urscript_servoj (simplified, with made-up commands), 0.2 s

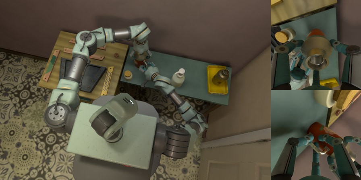R joints 21 27 -49 109 37 -58 35, 507 -29 62, 60 52 -60, 50 34 80, 16, tips 0 -16 147, 13 8 147, -14 8 147. L joints 81 8 -98 69 -124 94 47, 558 8 128, 0 0 -100, 98 22 0, 77, tips 0 50 146, 40 -22 146, -39 -21 146. Torso joints 351. Base. Camera -32 -98 1238, 30 8 -95, 20 -98 -1
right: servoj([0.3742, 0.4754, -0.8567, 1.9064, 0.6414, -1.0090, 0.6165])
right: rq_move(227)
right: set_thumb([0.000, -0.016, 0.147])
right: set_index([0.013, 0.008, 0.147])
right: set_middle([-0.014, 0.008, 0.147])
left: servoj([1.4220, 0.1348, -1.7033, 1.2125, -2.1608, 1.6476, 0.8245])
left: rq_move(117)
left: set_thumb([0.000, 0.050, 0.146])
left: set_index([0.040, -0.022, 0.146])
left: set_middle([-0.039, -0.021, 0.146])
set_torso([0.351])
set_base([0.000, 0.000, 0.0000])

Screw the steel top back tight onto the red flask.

right: rq_move(226)
right: set_index([0.014, 0.008, 0.147])
left: servoj([1.4598, 0.1313, -1.7770, 1.2142, -2.0682, 1.5773, 0.2250])
left: rq_move(143)
left: set_thumb([0.000, 0.019, 0.139])
left: set_index([-0.002, 0.001, 0.127])
left: set_middle([0.003, -0.001, 0.127])
set_base([0.000, 0.000, -0.0002])
